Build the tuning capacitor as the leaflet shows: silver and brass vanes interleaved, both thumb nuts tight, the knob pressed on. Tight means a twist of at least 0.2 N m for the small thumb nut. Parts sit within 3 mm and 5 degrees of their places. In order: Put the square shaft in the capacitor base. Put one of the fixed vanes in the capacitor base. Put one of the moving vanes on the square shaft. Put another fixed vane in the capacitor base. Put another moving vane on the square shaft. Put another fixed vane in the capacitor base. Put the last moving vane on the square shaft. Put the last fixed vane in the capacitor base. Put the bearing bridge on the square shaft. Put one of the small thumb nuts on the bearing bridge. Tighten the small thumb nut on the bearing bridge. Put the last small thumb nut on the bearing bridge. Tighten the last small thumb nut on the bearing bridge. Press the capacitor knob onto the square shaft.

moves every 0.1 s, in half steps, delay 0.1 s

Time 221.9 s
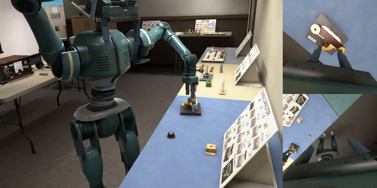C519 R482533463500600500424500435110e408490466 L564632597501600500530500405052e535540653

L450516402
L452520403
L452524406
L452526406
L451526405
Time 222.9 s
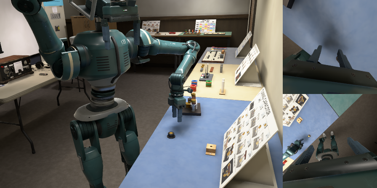C519 R482533463500600500424500435110e408490466 L538645544501600500529500404052e571568604

L463518431
L475514450
L486508468500500500500
L493504483
L496502492
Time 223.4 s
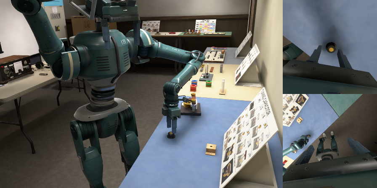C519 R482533463500600500424500435110e408490466 L531649528500600500528500404052e571574588

hold
hold
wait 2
L500512500
L500522500
L500524500
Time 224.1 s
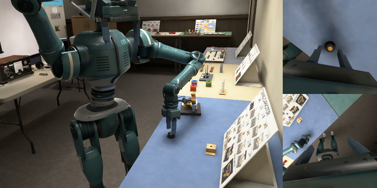C519 R482533463500600500424500435110e408490466 L531651528500600500528500404052e570576588

L500522500
L501518498
L501516498
L500510500
hold
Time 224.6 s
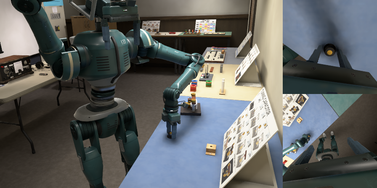C519 R482533463500600500424500435110e408490466 L531656528500600500528500404052e570578587

hold
L500500500500500500460
L500500500500500500460
L500500500500500500460
L500500500500500500490
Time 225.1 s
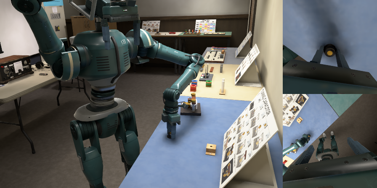C519 R482533463500600500424500435110e408490466 L531657528500600500528500404040e570578587

L500500500500500500490
L500500500500500500490
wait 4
L500500500500500500512
hold
hold
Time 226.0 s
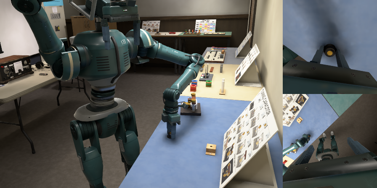C519 R482533463500600500424500435110e408490466 L531657528500600500528500404049e570578587

hold
L500492500
L500480500
L500470500
L499468502
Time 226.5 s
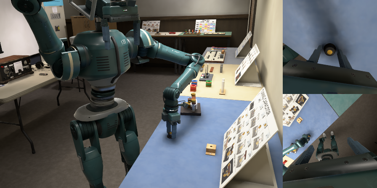C519 R482533463500600500424500435110e408490466 L531653528500600500528500404052e570576588

L500476500
L500488500
hold
hold
hold
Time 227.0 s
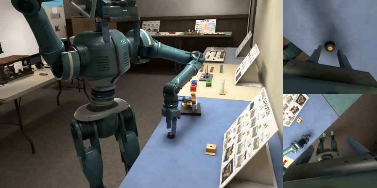C519 R482533463500600500424500435110e408490466 L531649528500600500528500404052e571575588

hold
L500512500
L500522500
L500524500
L500522500
L500518500
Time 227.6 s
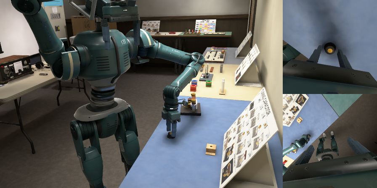C519 R482533463500600500424500435110e408490466 L531654528500600500528500404052e570577588

L500514500
L500508500
hold
hold
L500500500500500500460
L500500500500500500460
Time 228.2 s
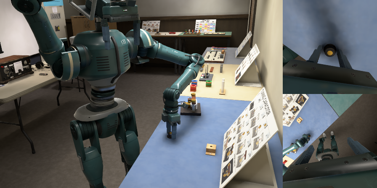C519 R482533463500600500424500435110e408490466 L531656528500600500528500404046e570578587

L500500500500500500460
L500500500500500500460
hold
hold
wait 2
L500496500
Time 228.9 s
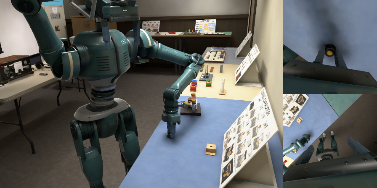C519 R482533463500600500424500435110e408490466 L531656528500600500528500404031e570578588

L500490500
L502476501
L506462509e509474514
L519458536
L533462566500498500500
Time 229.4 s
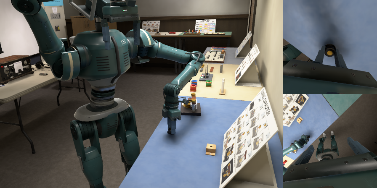C519 R482533462500600500424500435110e408490466 L533649532500600500528500404031e571573592

L543466581
L546470586500498500500
L545472587
L545472587
L548470587500498500500
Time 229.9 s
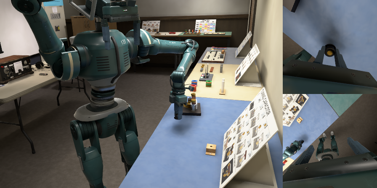C519 R482533463500600500424500435110e408490466 L546639558500600500530500405031e565559623

L546472586
L545472587
L547474589
L547478589501498498500e425462566
L549482590e424470556
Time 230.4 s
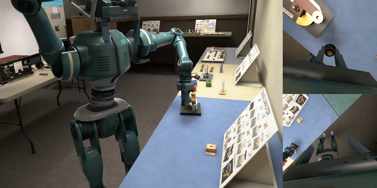C519 R482533463500600500424500435110e408490466 L558632580500600500531500405031e545546647

L550490588e433472545
L550494588500498500500e441474534
L544498579e452482525
L535502567e465486517
L528502550
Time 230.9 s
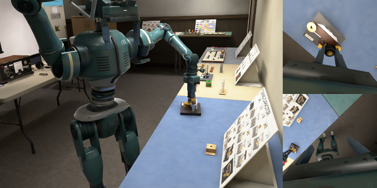C519 R482533463500600500424500435110e408490466 L570631604500600499532499405031e530540656

L520502537
L512500524501498498500
L506500512
L504500505
hold
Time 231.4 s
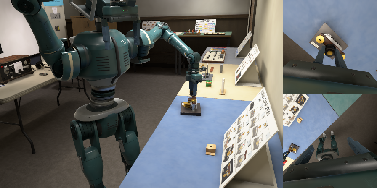C519 R482533463500600500424500435110e408490466 L573631609500600500533500406031e528538657

L500500500
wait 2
L491502496
L482504494502500501500
L478506494
L480506493502500501500
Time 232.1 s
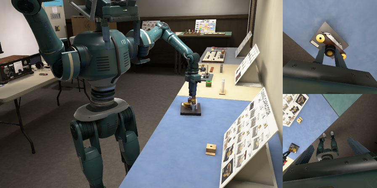C519 R482533463500600500424500435110e408490466 L570632608500600500533500406031e528538657

L488506496
L496506499
L498506499
L500506500
L500506500
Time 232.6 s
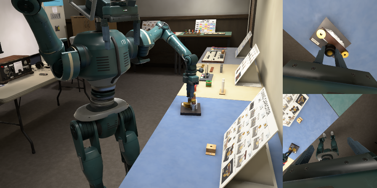C519 R482533463500600500424500435110e408490466 L568633608500600501533501406031e529538656

L500506500
L500508500
L500508500
L500506500
L500506500
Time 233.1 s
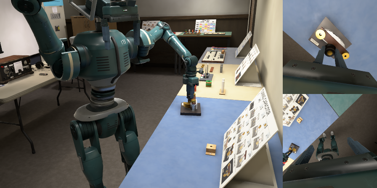C519 R482533463500600500424500435110e408490466 L568635608500600501533501406031e530538656

L500506500
L500504500
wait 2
L500506500
L500510500
L500516500
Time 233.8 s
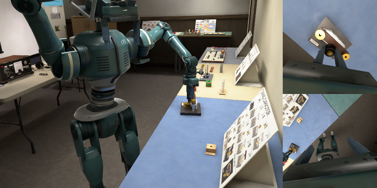C519 R482533463500600500424500435110e408490466 L568636607500600501533501406031e531538656

L499520502
L499522502
L500524503
hold
L499524502500500503500
L499518502e506510499
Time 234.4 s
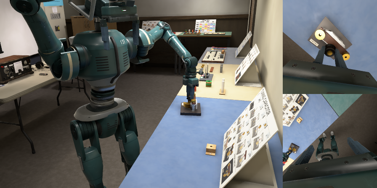C519 R481533462500600500424500435110e408490466 L568636607500600501533501406031e531538655

L499512502
L499506502
L499502502
L499498502
L499496502
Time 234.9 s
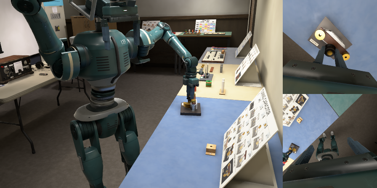C519 R482533462500600500424500435110e408490466 L568636607499600501533501406031e530539656

hold
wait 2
L500500503
L500502503500500500515
hold
hold
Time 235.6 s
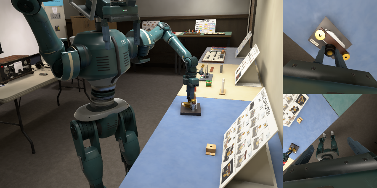C519 R482532463500600500424500435110e408490466 L568636608499600500533500406036e530539656

hold
L500498500
L500482500
L497460500500500500514
L490434497498500499500
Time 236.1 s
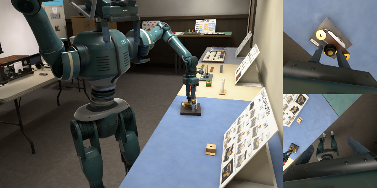C519 R482533463500600500424500435110e408490466 L568633608499600500533501406046e528537657

L480416493e447484518
L471410492e443486518
L469414492e449486512
L472432494e459490509
L479454495
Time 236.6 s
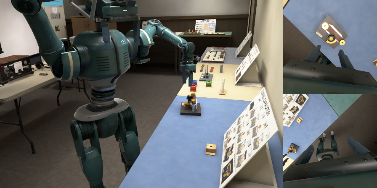C519 R482533463500600500424500435110e408490466 L561609606500600500534500406060e514533660

L490478497
L498494499
L501500498500502500500
hold
hold
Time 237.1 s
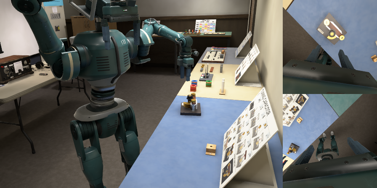C519 R482533463500600500424500435110e408490466 L560606605500600500533500406060e512533661

hold
hold
hold
hold
hold
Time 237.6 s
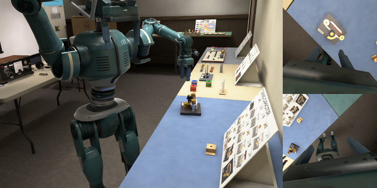C519 R482533463500600500424500435110e408490466 L559606605500600500533500406060e512533661

hold
hold
hold
hold
hold
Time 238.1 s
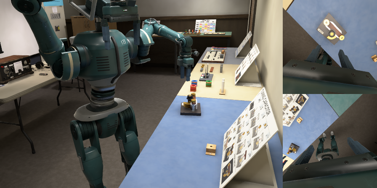C519 R482533463500600500424500435110e408490466 L559606605500600500533500406060e512533661

done
